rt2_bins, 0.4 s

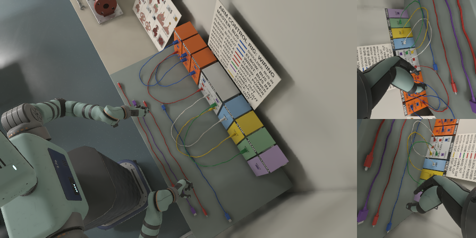R 443 -252 946, 41 -56 -72, 73 67 -11, 17, tips 12 19 104, 13 59 105, 5 36 62. L 437 216 945, 48 52 -71, -74 67 -1, 17, tips 13 -19 105, 13 -60 105, 5 -36 62. Base. Camera 376 -250 2058, 16 28 -95, 88 -48 1

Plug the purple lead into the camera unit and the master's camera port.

0 120 101 114 125 117 74 202 128 128 128 128 129 128 128 128 128 118 160 114 133 125 182 202 128 128 128 128 127 128 128 128 128 128 128 128
